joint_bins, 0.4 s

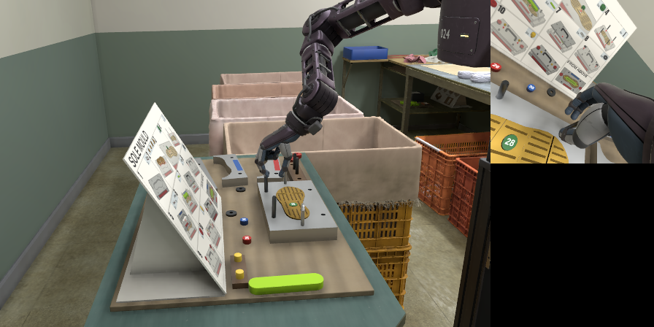R joints 60 53 -109 118 10 -73 108, 415 -195 104, 1 -2 -100, 96 -27 2, 21, tips 12 22 104, 20 56 105, 6 56 105, -8 34 55, -18 33 50. Torso joints 810. Base. Camera 607 784 483, -12 -93 -34, -99 13 -2

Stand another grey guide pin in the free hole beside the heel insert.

140 191 111 157 112 167 107 67 128 128 128 128 128 128 128 128 128 127 128 128 128 128 128 128 128 128 128
